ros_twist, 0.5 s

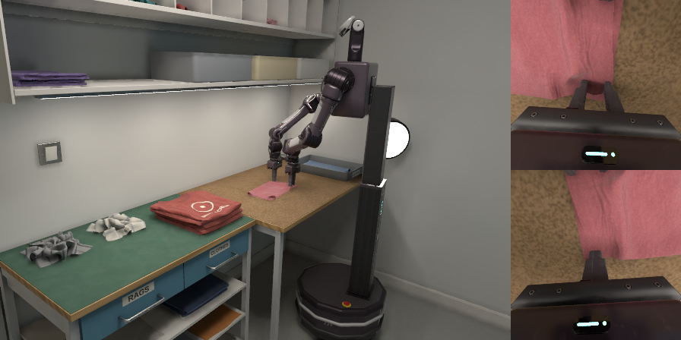R 485 -47 820, 0 0 -100, 8 100 0, 0. L 364 -37 815, 0 0 -100, -9 -100 0, 28. Base. Camera -386 2009 1517, 42 -86 -28, -89 -45 3

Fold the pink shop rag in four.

right_twist: {linear: {x: -0.006, y: -0.001, z: 0.006}, angular: {x: -0.01, y: 0.00, z: 0.00}}
right_gripper: {position: 0.048}
left_twist: {linear: {x: -0.002, y: 0.000, z: 0.017}, angular: {x: 0.01, y: 0.00, z: 0.00}}
left_gripper: {position: 0.048}
cmd_vel: {linear: {x: 0.000, y: 0.000}, angular: {z: 0.000}}
